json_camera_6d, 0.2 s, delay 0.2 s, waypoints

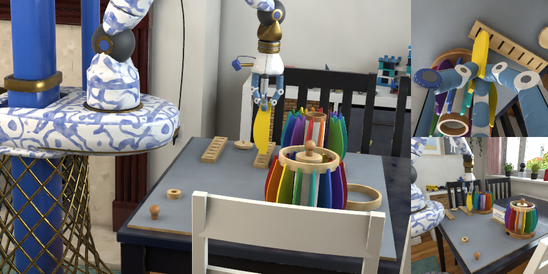R 162 -86 1845, -4 95 30, 22 -29 93, 0, tips 0 -9 146, 5 5 144, -5 5 144. Base. Camera 640, 4 -95 -29
{"arm": {"position": [0.162, -0.086, 1.845], "rotation": [-0.976, -0.104, 0.193, 0.215, -0.286, 0.934], "gripper": 0.000, "thumb": [0.000, -0.009, 0.146], "index": [0.005, 0.005, 0.144], "middle": [-0.005, 0.005, 0.144]}, "base": [0.000, 0.000, 0.000]}

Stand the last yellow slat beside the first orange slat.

{"arm": {"position": [0.187, -0.181, 1.806], "rotation": [-0.743, -0.234, 0.627, 0.668, -0.202, 0.716], "gripper": 0.035, "thumb": [0.000, 0.020, 0.125], "index": [-0.026, -0.015, 0.113], "middle": [0.025, -0.015, 0.114]}, "base": [0.000, 0.000, 0.000]}
